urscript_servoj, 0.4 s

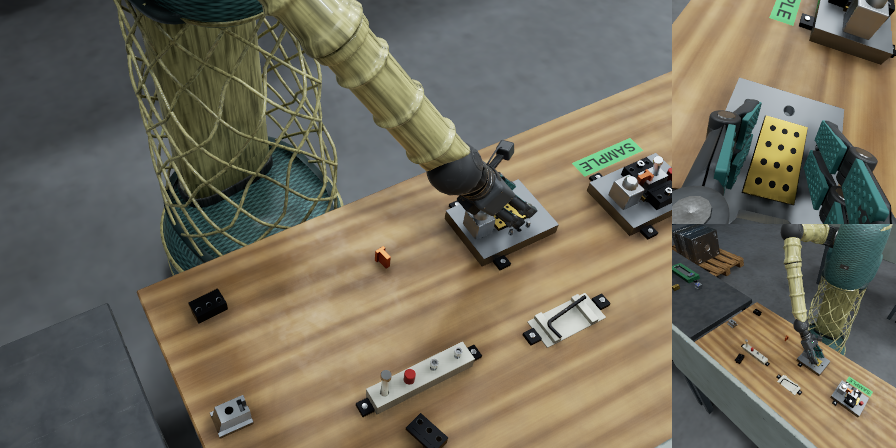R joints 111 6 27 90 -138 18 -116, 801 103 54, 11 64 -76, 98 -18 0, 53. Torso joints 763. Base. Camera 1290 -682 1123, -48 38 -79, 62 79 0
servoj([1.9402, 0.1004, 0.4722, 1.5689, -2.4142, 0.3191, -2.0292])
rq_move(135)
set_torso([0.763])
set_base([0.000, 0.000, 0.0000])

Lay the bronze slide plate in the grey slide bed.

servoj([1.9541, 0.1004, 0.4709, 1.5778, -2.4112, 0.3198, -2.0260])
rq_move(95)
